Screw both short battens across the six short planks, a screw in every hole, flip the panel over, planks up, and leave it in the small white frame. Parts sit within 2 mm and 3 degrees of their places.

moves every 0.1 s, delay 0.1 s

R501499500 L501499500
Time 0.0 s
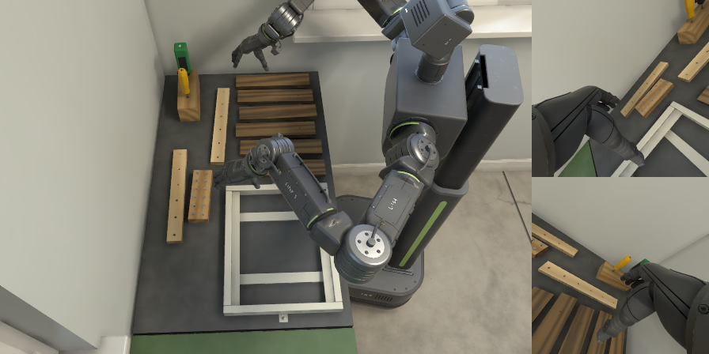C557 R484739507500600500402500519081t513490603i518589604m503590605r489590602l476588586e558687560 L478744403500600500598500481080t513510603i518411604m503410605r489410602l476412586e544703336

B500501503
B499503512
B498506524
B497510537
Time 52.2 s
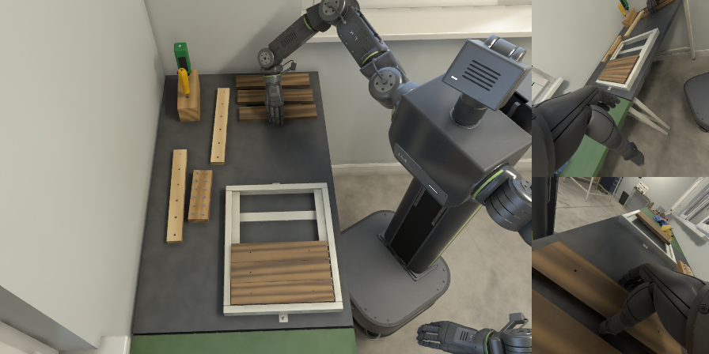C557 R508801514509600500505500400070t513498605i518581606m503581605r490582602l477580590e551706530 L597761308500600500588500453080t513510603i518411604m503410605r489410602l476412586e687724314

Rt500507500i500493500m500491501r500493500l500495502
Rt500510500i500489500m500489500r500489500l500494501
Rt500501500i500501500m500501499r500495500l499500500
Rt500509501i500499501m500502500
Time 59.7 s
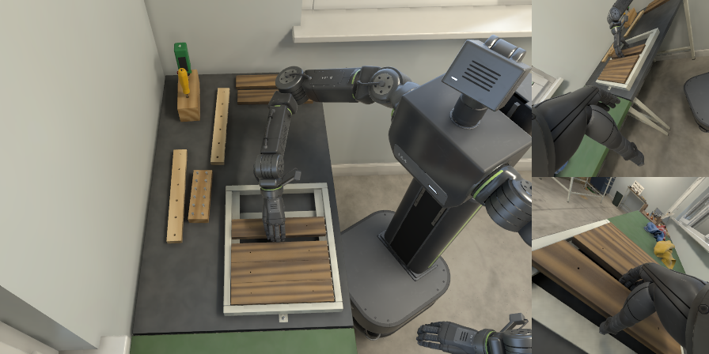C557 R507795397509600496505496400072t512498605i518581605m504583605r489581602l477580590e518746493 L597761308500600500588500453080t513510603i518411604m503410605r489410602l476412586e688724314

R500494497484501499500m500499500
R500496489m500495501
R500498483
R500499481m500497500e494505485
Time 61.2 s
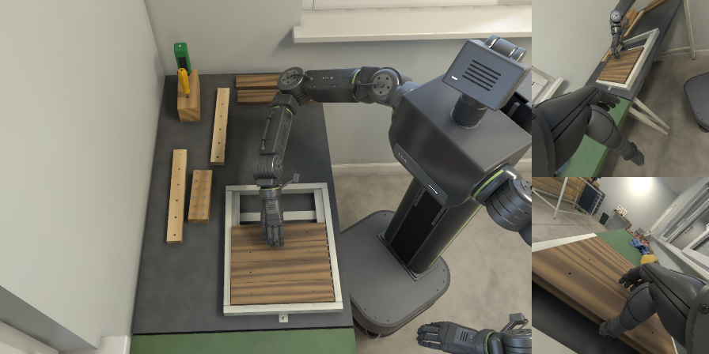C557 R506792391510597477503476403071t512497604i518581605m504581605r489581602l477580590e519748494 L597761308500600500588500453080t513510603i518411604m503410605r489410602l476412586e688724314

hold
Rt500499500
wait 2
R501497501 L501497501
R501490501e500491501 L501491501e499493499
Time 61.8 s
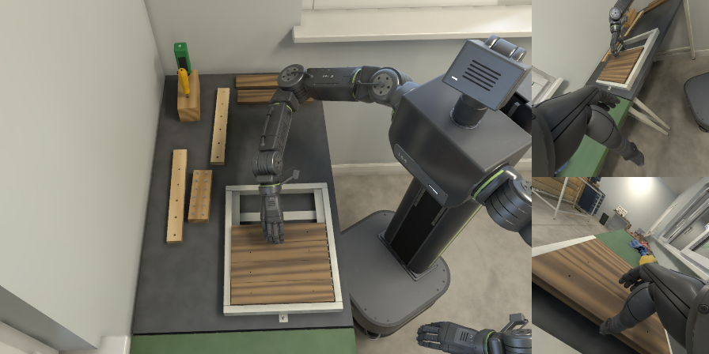C557 R505790392510597477503476403071t512498605i518581605m504581605r489581602l477580590e519746495 L597761308500600500588500453080t513510603i518411604m503410605r489410602l476412586e688724314

R501481501e500482501 L501481501e499484499
R500472501e500474501 L500472501e499475499
R500467501e500470501 L501467501e499471499
R500466501e500469501 L501466501e499469499
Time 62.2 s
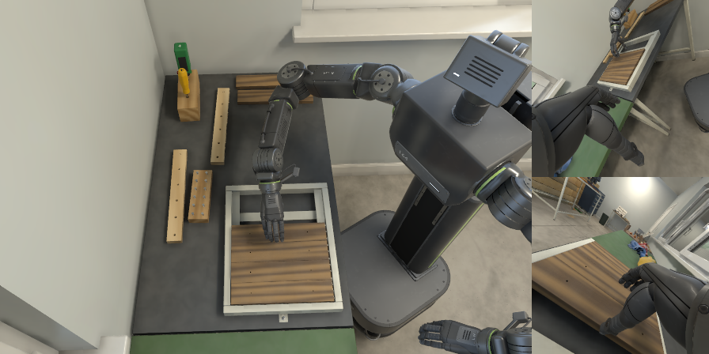C557 R506786392510597477503476403071t512498605i518581605m504581605r489581602l477580590e519742495 L597757308500600500588500453080t513510603i518411604m503410605r489410602l476412586e688720314

R501469501e500470500 L501470501e499469499
R501478501e501475500 L500478501e500473500
hold
hold
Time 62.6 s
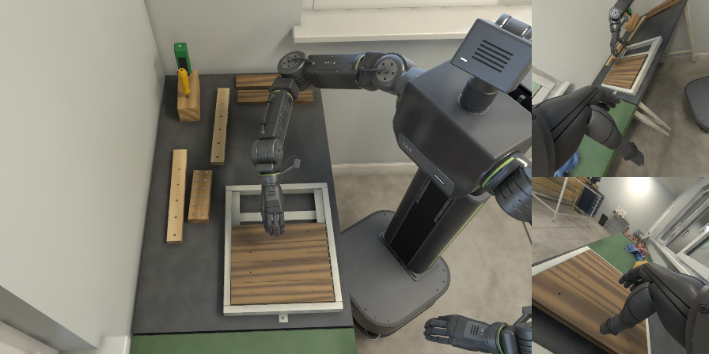C557 R505776392510597477503476403071t512498605i518581605m504581605r489581602l477580590e519733495 L597747308500600500588500453080t513510603i518411604m503410605r489410602l476412586e687711314

hold
hold
R497499515500508500500
R493500531501516500500
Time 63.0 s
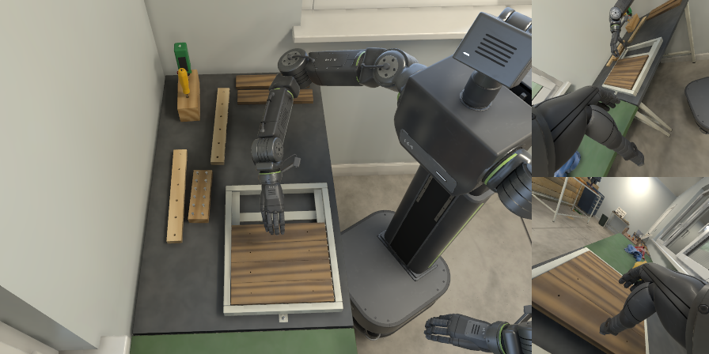C557 R506775392510597477503476403071t512498605i518581605m504581605r489581602l477580590e519731495 L597746308500600500588500453080t513510603i518411604m503410605r489410602l476412586e687709314

R489501550501525499500
R487502562502531499500
R486502568502535498500
R486502570502536498500 L501499501
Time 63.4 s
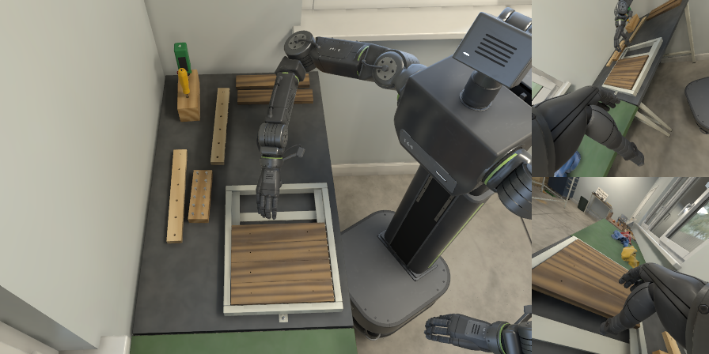C557 R502776407504597476477478405071t512498605i518581605m504581605r489581602l477580590e524724506 L597746308500600500588500453080t513510603i518411604m503410605r489410602l476412586e687709314

R486502570502536498500
R487502569502536498500
R489502567502536498500
R491502564501537498500
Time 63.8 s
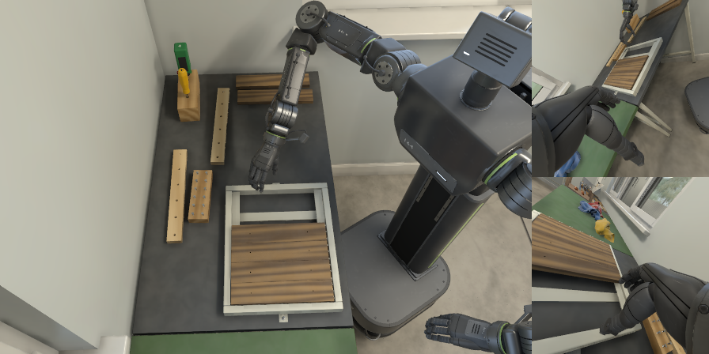C557 R497777429498598479442481421071t512498605i518581605m504581605r489581602l477580590e532708519 L597746308500600500588500453080t513510603i518411604m503410605r489410602l476412586e687709314

R493501562500537498500
R494501561500537498500
R496501561500537498500
R497502560500538497500
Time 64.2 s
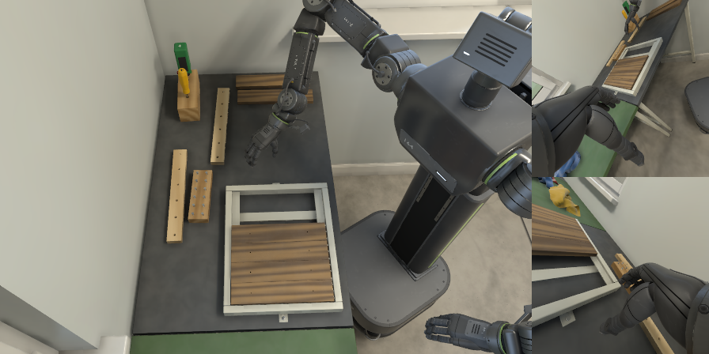C557 R494778448492598482416484449071t512498605i518581605m504581605r489581602l477580590e537693523 L597746308500600500588500453080t513510603i518411604m503410605r489410602l476412586e687709314

R499503559500538497500
R500503557500538497500
R502503556500538497500
R503503554500538497500
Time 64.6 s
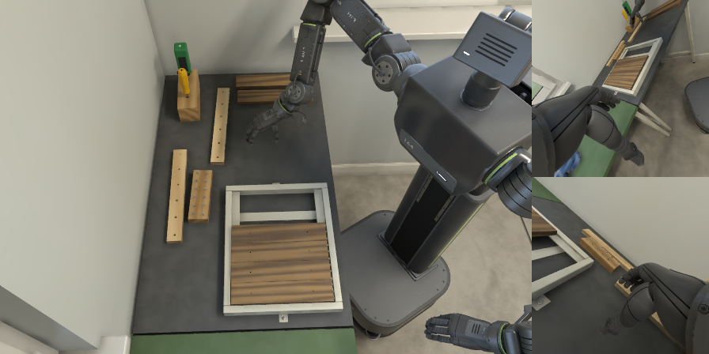C557 R493778466489598485402487486071t512498605i518581605m504581605r489581602l477580590e541685525 L597746308500600500588500453080t513510603i518411604m503410605r489410602l476412586e687709314

R504503553500538497500
R505503552500538497500
R507504551500538497500
R508504550500538497500
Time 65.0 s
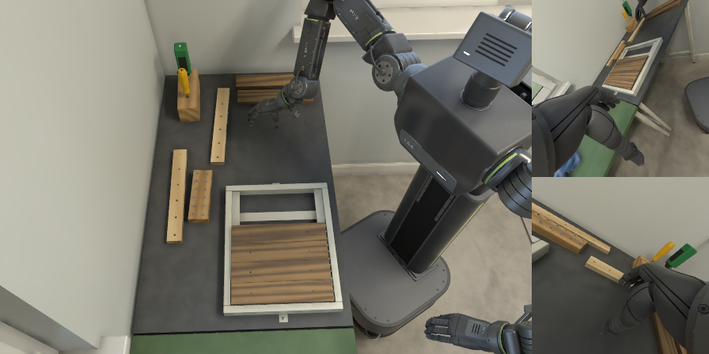C557 R494779482487598489404490525071t512498605i518581605m504581605r489581602l477580590e543682525 L597746308500600500588500453080t513510603i518411604m503410605r489410602l476412586e687709314

R510504550500538497500
R510504549499538496500
R511504548499538496500
R511504546499538496500
